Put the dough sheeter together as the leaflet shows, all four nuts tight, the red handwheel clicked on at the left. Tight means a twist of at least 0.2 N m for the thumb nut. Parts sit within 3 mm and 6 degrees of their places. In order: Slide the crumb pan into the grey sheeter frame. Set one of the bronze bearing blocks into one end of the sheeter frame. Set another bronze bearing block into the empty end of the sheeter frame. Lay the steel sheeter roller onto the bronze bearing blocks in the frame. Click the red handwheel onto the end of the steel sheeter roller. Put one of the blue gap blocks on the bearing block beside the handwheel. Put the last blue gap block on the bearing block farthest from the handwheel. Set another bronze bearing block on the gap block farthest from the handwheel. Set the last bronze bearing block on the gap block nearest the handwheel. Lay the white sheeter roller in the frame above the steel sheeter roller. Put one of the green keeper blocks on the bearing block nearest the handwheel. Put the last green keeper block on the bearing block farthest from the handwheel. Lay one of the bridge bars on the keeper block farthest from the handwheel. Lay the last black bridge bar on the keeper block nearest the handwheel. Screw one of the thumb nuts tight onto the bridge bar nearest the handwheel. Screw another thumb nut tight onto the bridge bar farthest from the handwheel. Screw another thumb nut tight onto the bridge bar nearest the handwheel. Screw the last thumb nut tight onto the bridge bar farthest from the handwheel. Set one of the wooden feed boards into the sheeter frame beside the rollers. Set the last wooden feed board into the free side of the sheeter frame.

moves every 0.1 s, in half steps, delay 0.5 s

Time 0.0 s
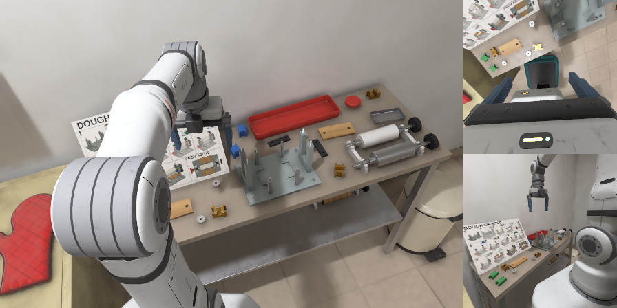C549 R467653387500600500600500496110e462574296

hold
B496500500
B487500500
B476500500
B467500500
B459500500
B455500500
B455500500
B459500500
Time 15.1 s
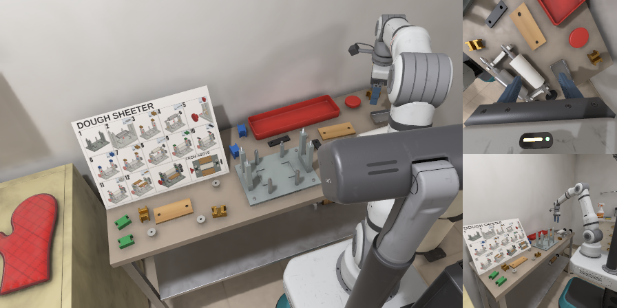C549 R594698470500600500527500596072e575612382

R532570525500474500500
R519558514
R507540507502496500500
R502520502
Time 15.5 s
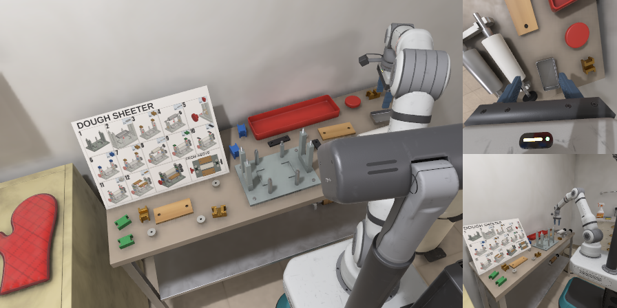C549 R606711478500600500501500600072e581618393

hold
hold
hold
R502518500500502498500
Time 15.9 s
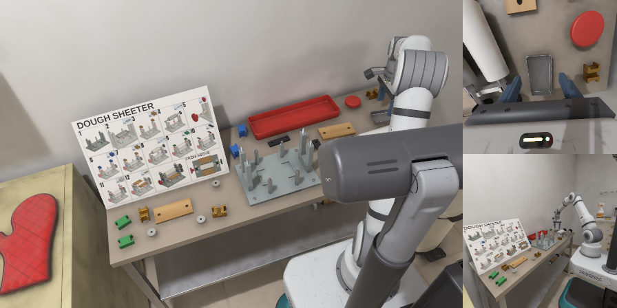C549 R611724483500600499486500599072e586625403

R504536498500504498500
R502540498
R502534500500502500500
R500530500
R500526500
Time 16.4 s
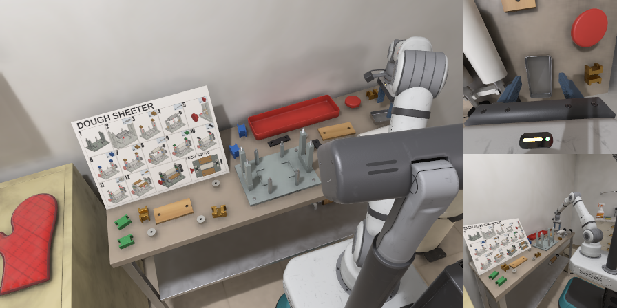C549 R612726483500600500486500599072e586626404

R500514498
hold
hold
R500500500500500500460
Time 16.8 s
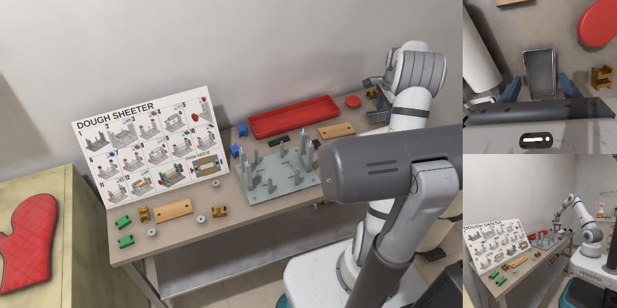C549 R612733483500600500488500599072e587628406

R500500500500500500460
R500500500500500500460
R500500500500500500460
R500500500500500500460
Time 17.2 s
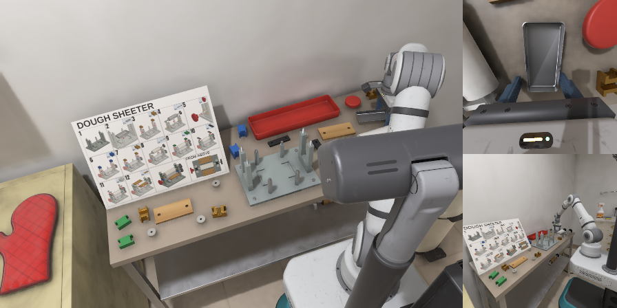C549 R612737482500600500488500599072e587629407

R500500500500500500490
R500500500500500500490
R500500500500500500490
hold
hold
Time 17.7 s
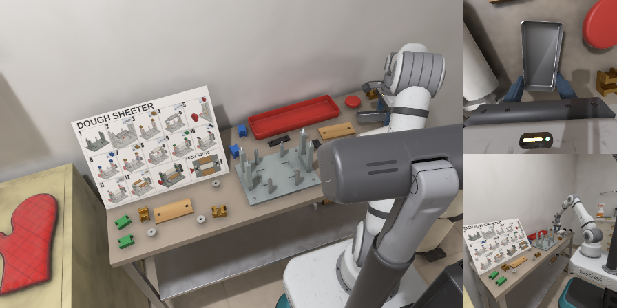C549 R612737482500600500488500599058e587629407

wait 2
R500474500
R496446498
R483418491
R469406483
R456404474500498500500
R445410467500496500500
R437416465
R431422462498496502500
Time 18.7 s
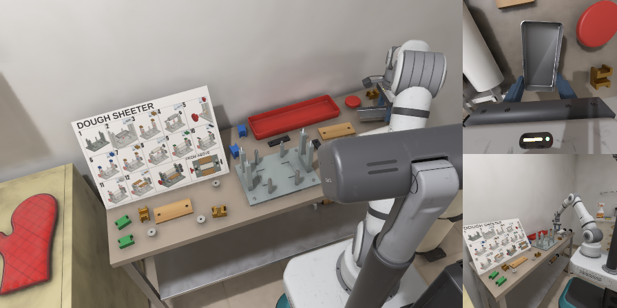C549 R611727482500600500488500599058e585625403

R425430458498496502500
R419434457500496500500
R417440455500496500500
R416446453
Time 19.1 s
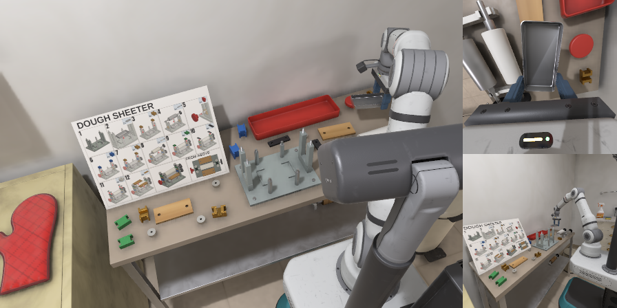C549 R599707475501600501486500599058e578616390

R412452452498496502500
R408458450
R408464450500496502500
R406470448
